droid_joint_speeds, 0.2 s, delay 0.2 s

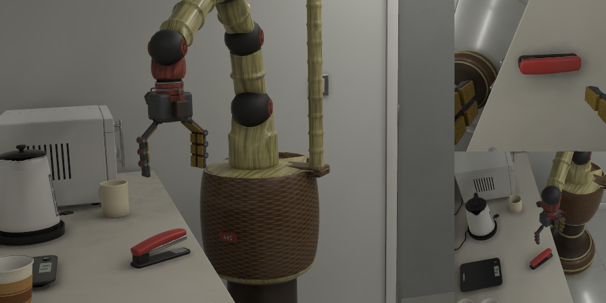R joints -13 14 25 79 0 61 -60, 635 138 194, 1 0 -100, 95 -30 1, 132. Torso joints 245. Camera 1755 992 477, -83 -53 -17, -53 85 -4

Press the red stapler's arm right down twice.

done
